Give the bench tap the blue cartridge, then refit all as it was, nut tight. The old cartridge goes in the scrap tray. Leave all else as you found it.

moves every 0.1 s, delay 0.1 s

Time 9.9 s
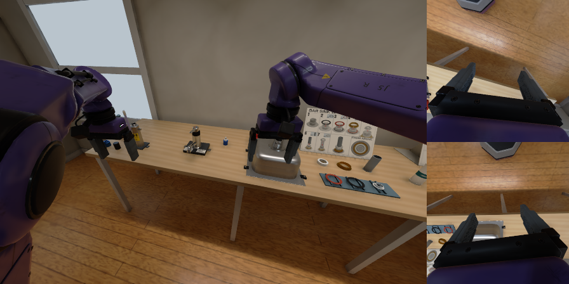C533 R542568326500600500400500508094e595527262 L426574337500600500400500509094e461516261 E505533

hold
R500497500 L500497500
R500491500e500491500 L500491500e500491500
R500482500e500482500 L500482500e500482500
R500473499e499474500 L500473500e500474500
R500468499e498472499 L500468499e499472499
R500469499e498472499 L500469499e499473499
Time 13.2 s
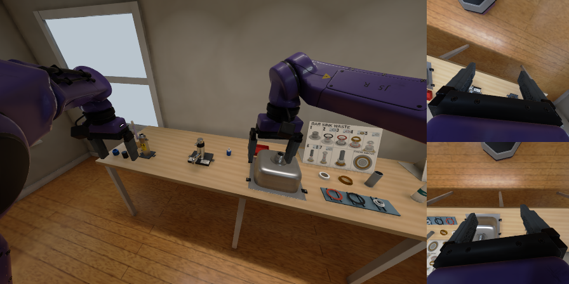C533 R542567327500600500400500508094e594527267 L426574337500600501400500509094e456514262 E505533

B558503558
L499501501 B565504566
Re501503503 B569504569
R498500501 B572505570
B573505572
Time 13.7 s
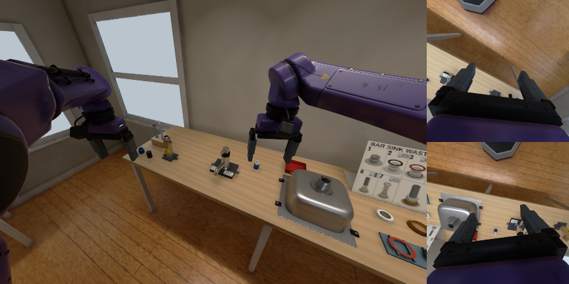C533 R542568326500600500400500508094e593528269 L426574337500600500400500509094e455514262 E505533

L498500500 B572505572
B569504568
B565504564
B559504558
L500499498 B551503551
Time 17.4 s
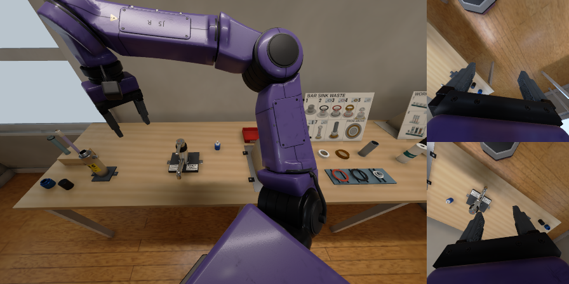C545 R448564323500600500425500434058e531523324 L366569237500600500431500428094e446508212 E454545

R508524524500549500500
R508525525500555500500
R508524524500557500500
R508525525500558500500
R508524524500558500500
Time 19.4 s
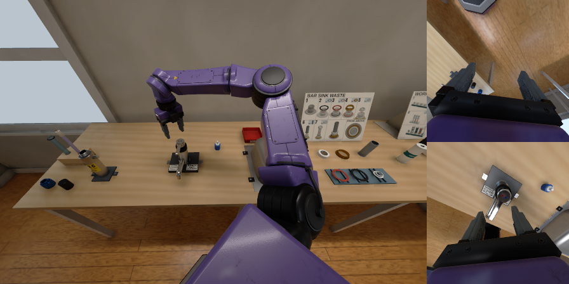C545 R460606364500600500585500552058e540544340 L366569237500600500431500428094e446508212 E454545

R505527514500540500500
R503523509500528500500
R502514505501515500500
R501507502
hold
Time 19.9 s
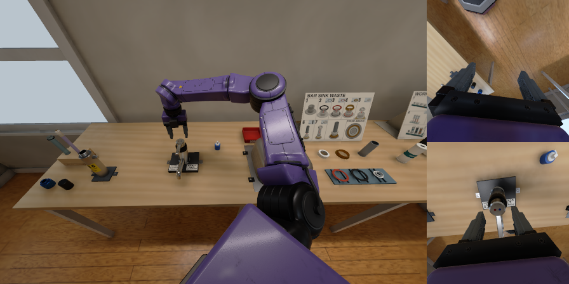C545 R462616369500600500600500506058e540547341 L366569237500600500431500428094e446508212 E454545

hold
hold
R499504499
R499510497
R499521497e497505502
R499527497e497508503
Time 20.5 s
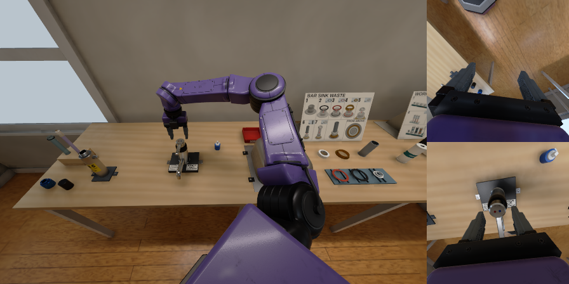C545 R462618369500600500600500505058e540548341 L366569237500600500431500428094e446508212 E454545

R499528498e497508503
R499521499e497508503
R500512500e499504501
hold
hold
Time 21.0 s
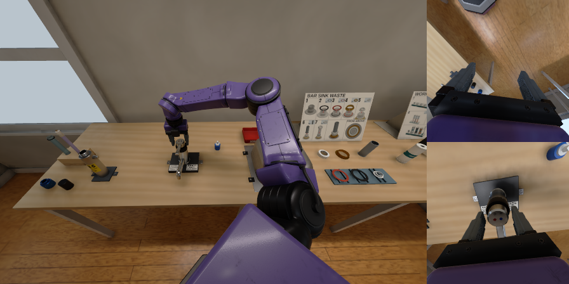C545 R461627368500600500600500505058e538551342 L366569237500600500431500428094e446508212 E454545

R500500499500500500460
R500500500500500500460
R500500500500500500460
R500500500500500500490
R500500500500500500490
R500500500500500500490
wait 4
R500492500
R499483500
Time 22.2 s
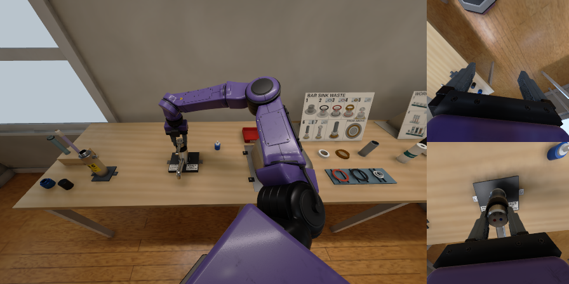C545 R461627368500600500600500506041e538551342 L366569237500600500431500428094e446508212 E454545

R496470498
R489466495
R473472489
R456484484
R442494479
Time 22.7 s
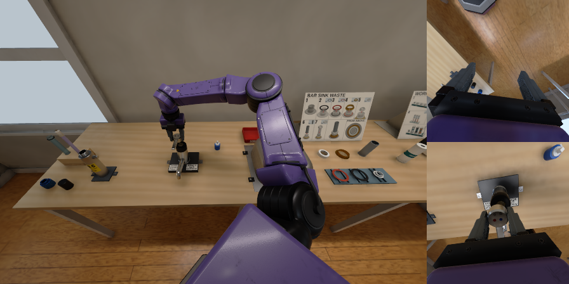C545 R456616366500600500600500505041e532546340 L366568237500600500431500428094e446508212 E454545

R436500476
R436506476500500501500
R442515477
R456533483
R471550489
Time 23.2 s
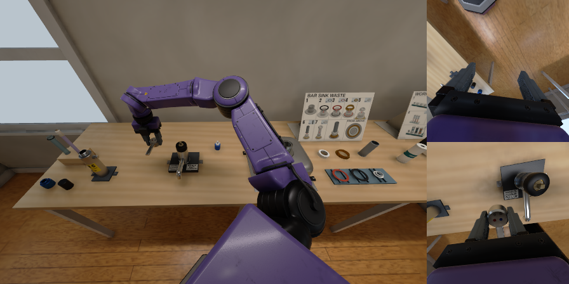C545 R431618357501600500600499506041e509551335 L366569237500600500431500428094e446508212 E454545

R486564495
R494569499
R499570500
R500566500
R501553500
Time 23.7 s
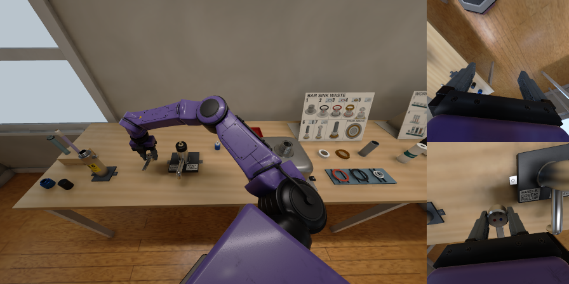C545 R425645355500600500600500505041e502566335 L366568237500600500431500428094e446508212 E454545

R501538500
R501520500
hold
hold
hold
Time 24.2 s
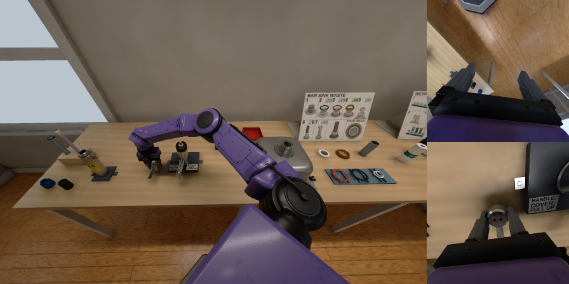C545 R425658355500600500600500505041e501571334 L366569237500600500431500428094e446508212 E454545

R500507500
R500514500
R500520500
R500519500
R500512500
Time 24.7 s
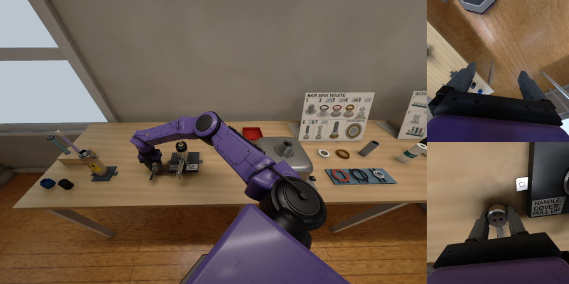C545 R425662355500600500600500505041e500574334 L366569237500600500431500428094e446508212 E454545

R500506500500500500517
hold
hold
hold
hold
hold
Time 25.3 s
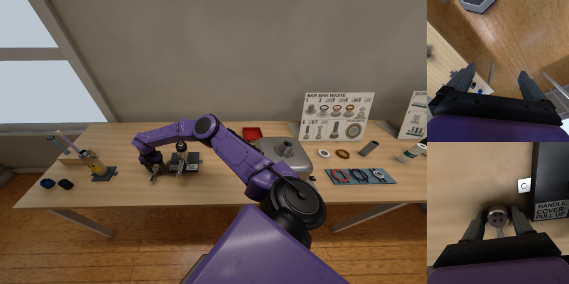C545 R425665355500600500600500505058e499576333 L366569237500600500431500428094e446508212 E454545

R500493500
R500483500
R500467500
R501452500500501500500
R501441500500505500500
R501435500499509500500
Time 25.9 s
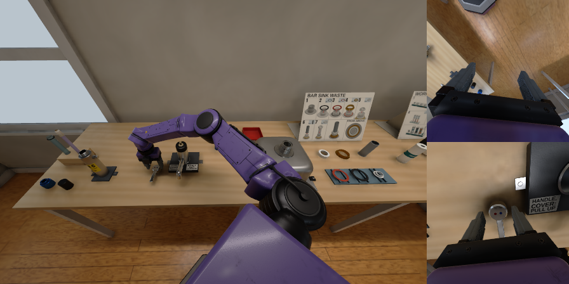C545 R425653355500600500600500505058e502567335 L366569237500600500431500428094e446508212 E454545

R502434500499513500500
R504435501499514500500
R515442505500515499500
R528453510500515499500e528468504
R544470516500515499500
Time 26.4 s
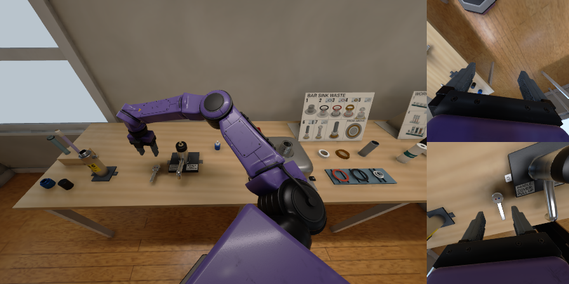C545 R427629355499600500599501488058e507556335 L366569237500600500431500428094e446508212 E454545

R555484521500515500514
R561495523499515500500
R562500523499515500500
R556505520499515499500
R547511517500514499500
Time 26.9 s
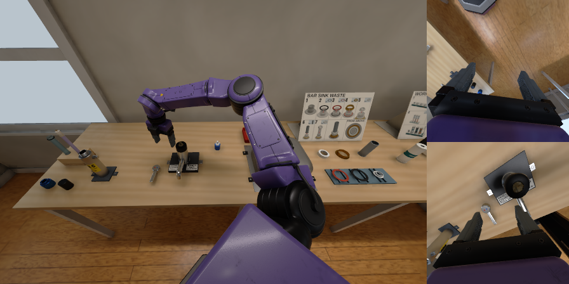C545 R451621364499600500594501465072e532548341 L366569237500600500431500428094e446508212 E454545

R531523511500512499500
R517535506500510499500
R506537502
R502531501
R500518500
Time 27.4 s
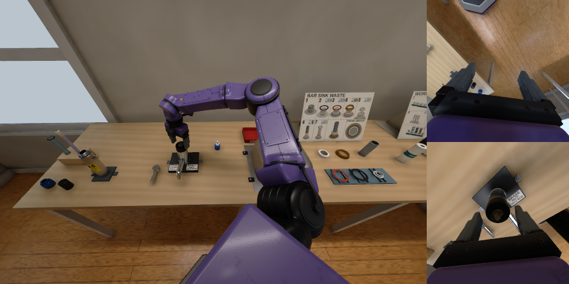C545 R461630368500600500587500451072e538552343 L366569237500600500431500428094e446508212 E454545

hold
hold
R500499500500500500460
R500500500500500500460
R500500500500500500460
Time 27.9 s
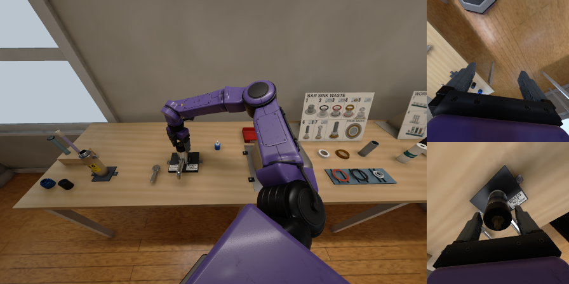C545 R461635368500600500587500451056e537554343 L366569237500600500431500428094e446508212 E454545

R500500500500500501490
R500500500500500500490
R500500500500500500490
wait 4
R500493500
R500484500
R500468500
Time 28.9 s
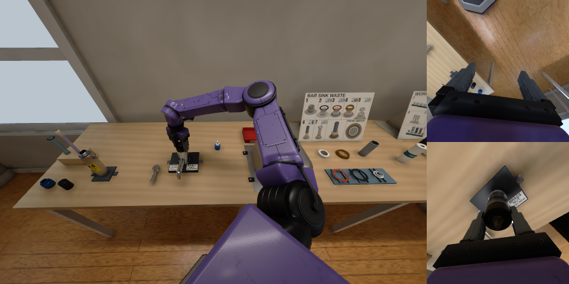C545 R461633368500600500587500451054e538553343 L366569237500600500431500428094e446508212 E454545

R502457498500501500500
R508459491500503500500
R516468482500506500500
R527483470500509500500
R536492460500510500500
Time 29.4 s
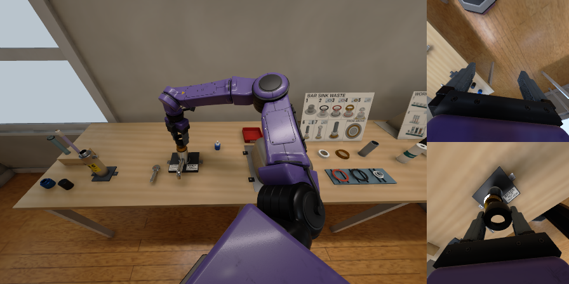C545 R465619365500600500585500447054e542548341 L366569237500600500431500428094e446508212 E454545

R542499453499511500500
R544502450499511499500
R543509450499511499500
R540519454499511499500
R533536462499511499500
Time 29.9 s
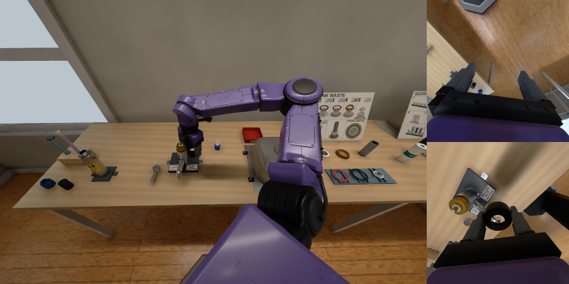C545 R483620344499600500574501433054e566552338 L366569237500600500431500428094e446508212 E454545

R524549472499512499500
R513560484500511499500
R506564493500511500500
R501564498500510500500
R500560499500509501500
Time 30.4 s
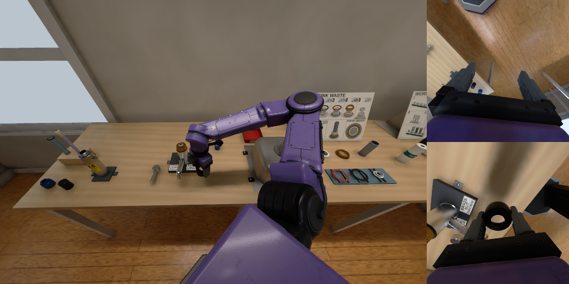C545 R490644337501600500562499422054e568560340 L366569237500600500431500428094e446508212 E454545

R500547499
R500533500500503501500
R500517500
hold
R500502500
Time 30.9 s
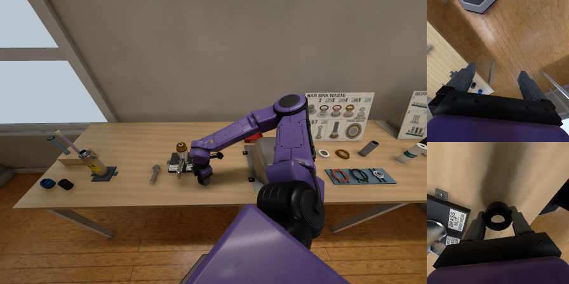C545 R490658336500600499558500419054e563563342 L366569237500600500431500428094e446508212 E454545

hold
hold
R500507500
R500514500
R500519500
R500518500
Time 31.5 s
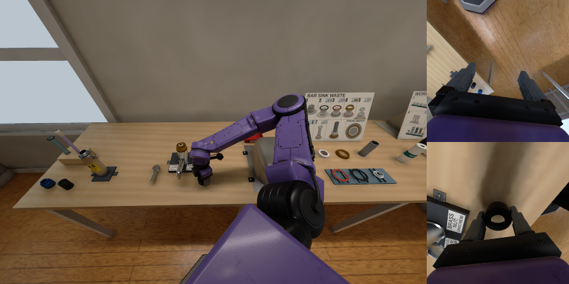C545 R490661336500600499558500419054e561564343 L366569237500600500431500428094e446508212 E454545

R500512500
R500506500501500500518
hold
hold
hold
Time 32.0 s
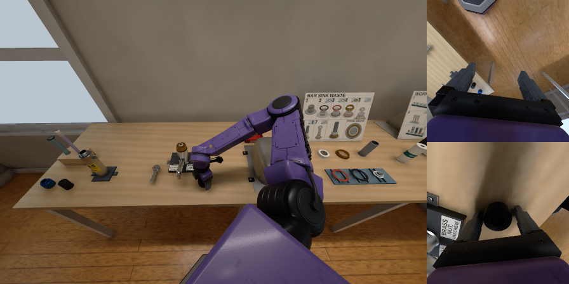C545 R490665337500600500558500419072e560565343 L366569237500600500431500428094e446508212 E454545

hold
hold
R500492500
R500483500
R500467500500501500500
R500453500500502500500
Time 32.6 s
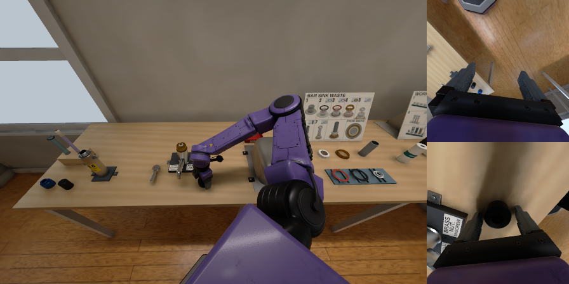C545 R490662336500600500558500419072e561564343 L366569237500600500431500428094e446508212 E454545

R500441500500508500500
R500435500500514500500
R497433503500520500500
R493435507499523500500
R484442518499525499500
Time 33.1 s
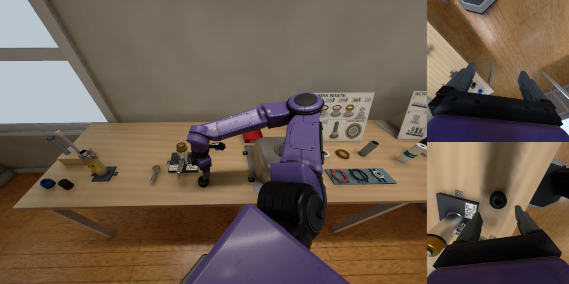C545 R489637337499600501544501410072e570560339 L366569237500600500431500428094e446508212 E454545

R474453529499525499500
R464469540500525499500
R458483546500525500492
R456493550500525500500
R456498550500525501500
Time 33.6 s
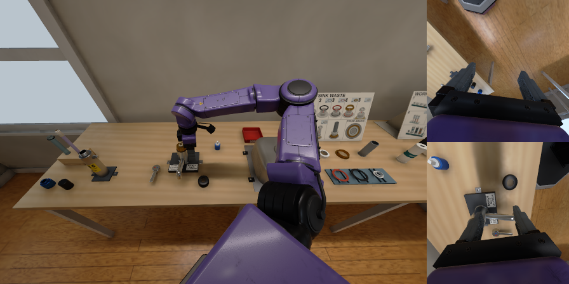C545 R475621353500600499505499400064e556550341 L366569237500600500431500428094e446508212 E454545

R460503546501524501500
R465509539501524501500
R477522526501521500500
R487534515501517500500
R496536506
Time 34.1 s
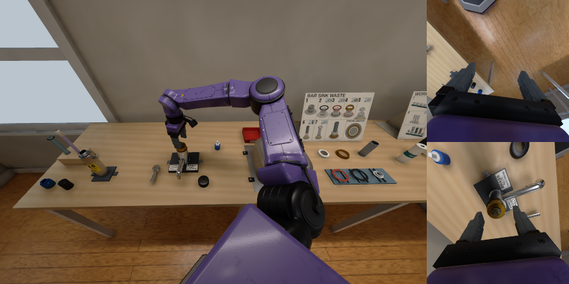C545 R462626368501600499472500404064e539551343 L366569237500600500431500428094e446508212 E454545

R499530503
R500517501500501501500
R500508500
hold
R500501499500500500460
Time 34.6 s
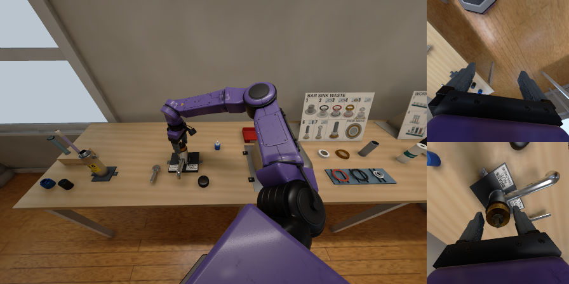C545 R461634368500600500468500405064e538555344 L366569237500600500431500428094e446508212 E454545

R501500500500500500460
R501500500500500500460
R501500500500500500490
R501500500500500500490
R501500500500500500490
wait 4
R500500500500477500500
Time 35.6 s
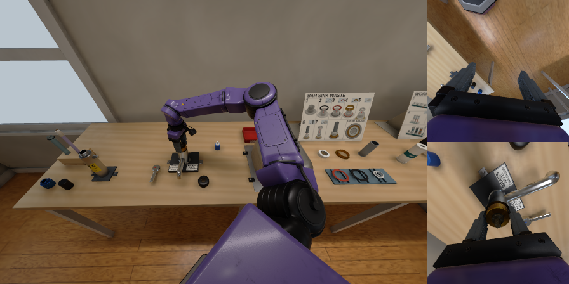C545 R462634368500600500468500405048e538555344 L366569237500600500431500428094e446508212 E454545

R500500500500454500500
R501500500500434500500
R501500500500430500500
R501500500500429500500
R501500500500429500500
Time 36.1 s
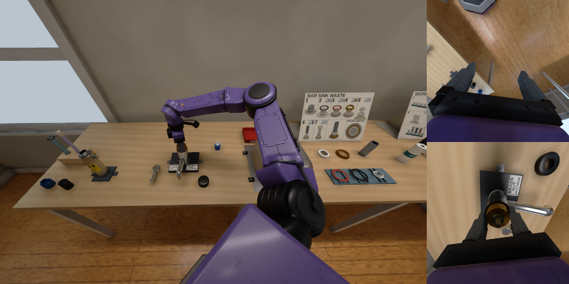C545 R462634368500600500548500412048e538555344 L366569237500600500431500428094e446508212 E454545

R501500500500429500500
R501500500500429500500
R500500500500429500500
R500500500500429500500
R500500500500429500500
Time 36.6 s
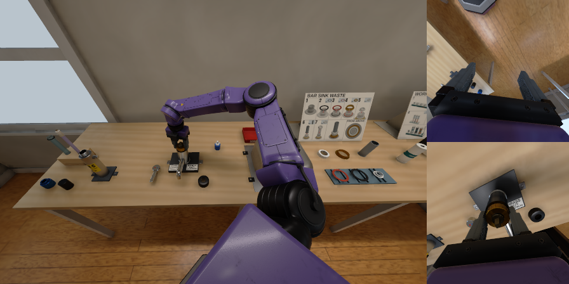C545 R461634368500600500600500498048e538554344 L366569237500600500431500428094e446508212 E454545

R500500501500429500500
R500500501500429500500
R500500500500429500500
R500500500500429500500
R500500500500429500500
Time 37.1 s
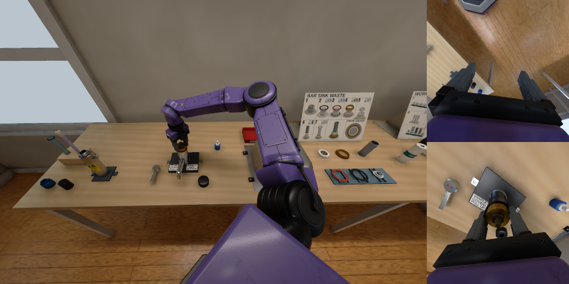C545 R462634368500600500553500585048e538554343 L366569237500600500431500428094e446508212 E454545

R500500500500429500500
R500500500500429500500
R500500500500429500500
R500500500500429500500
R500500500500428500500
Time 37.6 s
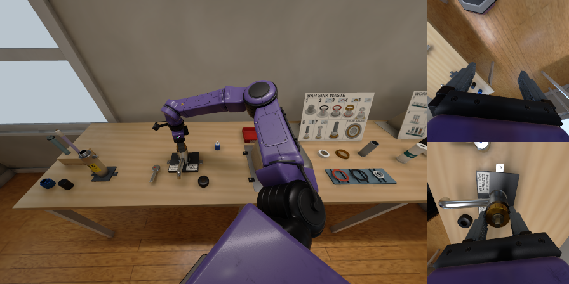C545 R462634368500600500463500593048e538553343 L366569237500600500431500428094e446508212 E454545

R500500500500428500500
R500500500500429500500
R500500499500429500500
R500500499500429500500
R500500499500431500500
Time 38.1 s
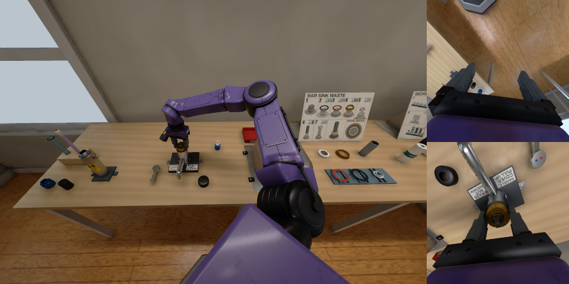C545 R462634368500600500400500504048e538553343 L366569237500600500431500428094e446508212 E454545

R500500499500443500500
R500500499500459500510
R500500499500477500500
R500500500
hold
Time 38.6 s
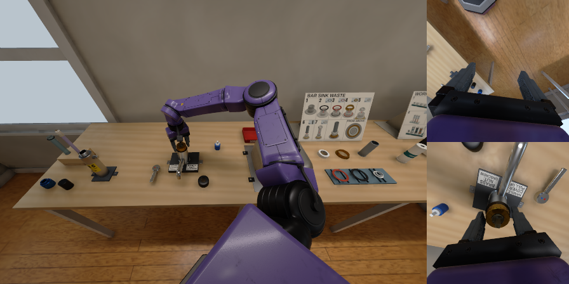C545 R461634368500600500414500449058e537553343 L366569237500600500431500428094e446508212 E454545

R500500501500504500500
R500500500500523500500
R500500500500546500500
R500500500500563500500
R500500500500569500500
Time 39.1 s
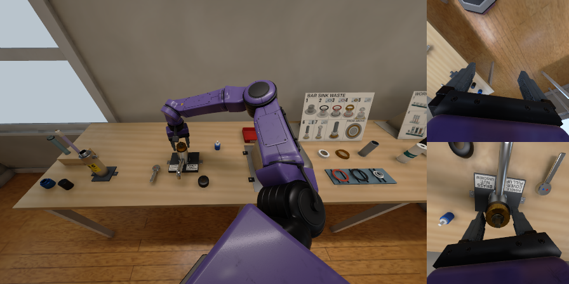C545 R461634368500600500403500477058e537553343 L366569237500600500431500428094e446508212 E454545

R500499500500571500500
R500499500500571500500
R500499500500571500500
R500500500500571500500
R500500500500571500500
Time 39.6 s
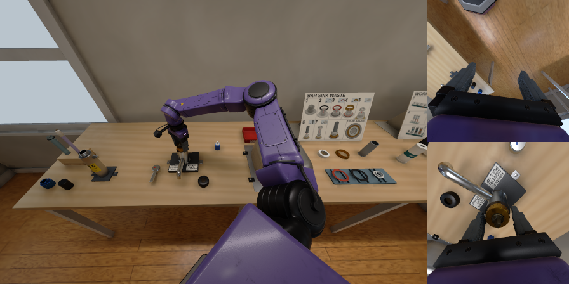C545 R461634369500600500438500579058e537554343 L366569237500600500431500428094e446508212 E454545

R500500500500571500500
R500500500500571500500
R500500499500571500500
R500500499500571500500
R500500499500571500500
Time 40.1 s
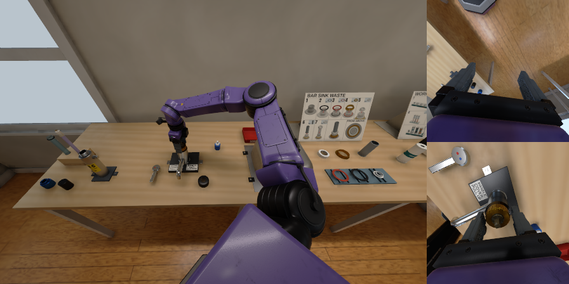C545 R461634368500600500537500593058e538554344 L366569237500600500431500428094e446508212 E454545

R500500500500571500500
R501500500500571500500
R501500500500571500500
R500500500500571500500
R500500500500571500500e498497499
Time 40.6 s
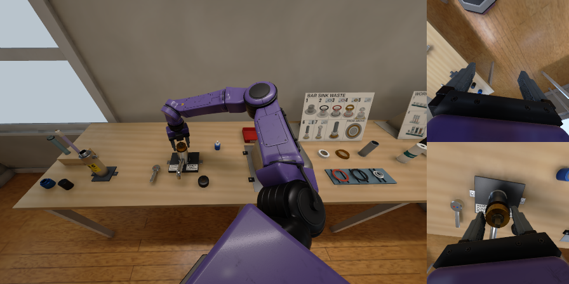C545 R462634368500600500599500515058e538555344 L366569237500600500431500428094e446508212 E454545

R500500500500571500500
R500500500500571500500
R500499500500571500500
R500499500500571500500
R500499500500571500500
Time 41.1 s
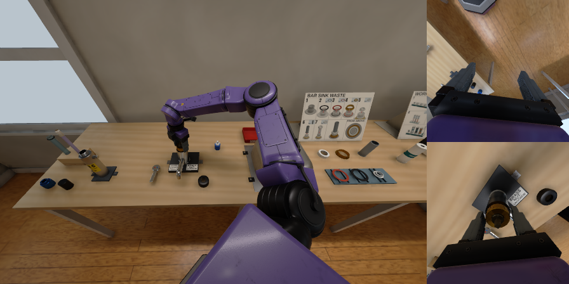C545 R462634368500600500570500429058e538554343 L366569237500600500431500428094e446508212 E454545

R500500500500571500500
R500500500500568500500
R500500500499556500500
R500500500499541500500
R500500500500523500500
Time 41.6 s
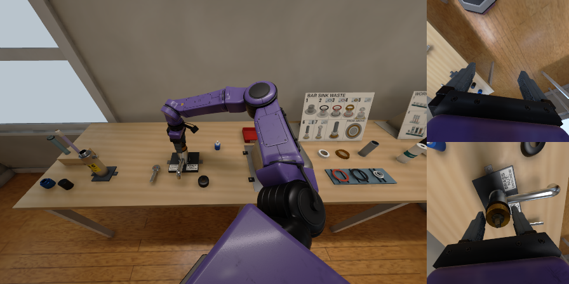C545 R461634369500600500482500402058e538554344 L366569237500600500431500428094e446508212 E454545

R500500499500511500500
R500500499
R500500499500500500460
R500500500500499500460
R500500500500499500460
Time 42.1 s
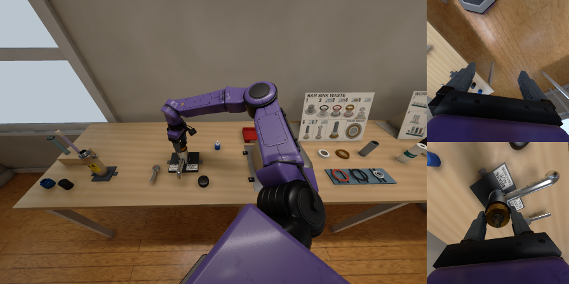C545 R461634368500600500468500405048e538554344 L366569237500600500431500428094e446508212 E454545

R500500500500500500490
R500500500500500500490
R500500500500500500490
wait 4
R500500500500477500500
R500500500500454500500
R500500500500435500500
R500500500500430500500
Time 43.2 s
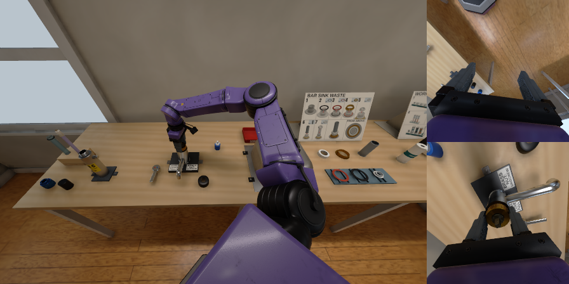C545 R461634368500600500489500401048e538554344 L366569237500600500431500428094e446508212 E454545

R500500500500429500500
R500500500500429500500
R500500500500429500500
R500500500500429500500
R500500500500429500500
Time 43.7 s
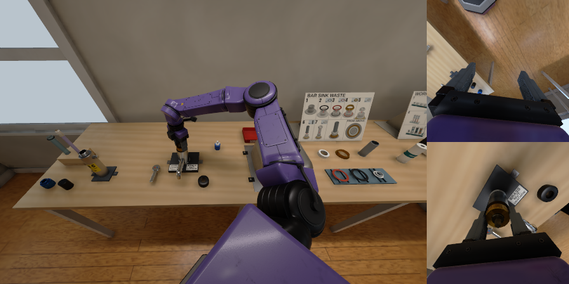C545 R461634368500600500580500439048e538554344 L366569237500600500431500428094e446508212 E454545

R500500500500429500500
R500500500500429500500
R500500500500429500500
R500500500500429500500
R500500500500429500500
